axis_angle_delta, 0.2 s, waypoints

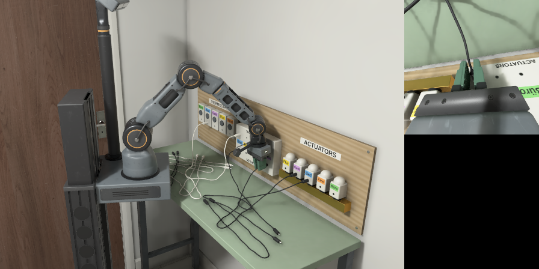R 558 -1 118, 14 7 -99, -43 90 1, 12. Base. Camera 160 -1516 837, 9 93 -35, 99 -10 0

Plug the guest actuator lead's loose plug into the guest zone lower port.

position: -0.2 -0.1 0.1; rotation: 0.25 -0.97 0.01 1.4; gripper: 0.0
base: 0.0 0.0 0.1
